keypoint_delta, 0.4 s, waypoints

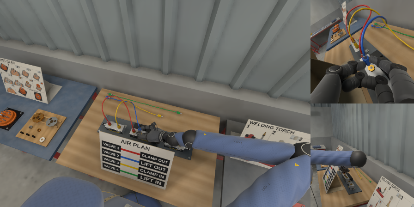R -107 936 398, -75 54 38, 64 43 64, 0, tips 0 -2 168, 15 26 177, -15 -25 119. Base. Camera 1063, -1 84 55, 100 1 0

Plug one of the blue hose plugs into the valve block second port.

R497505498505505503505503503t500517488i500476491m500500500 B500500500
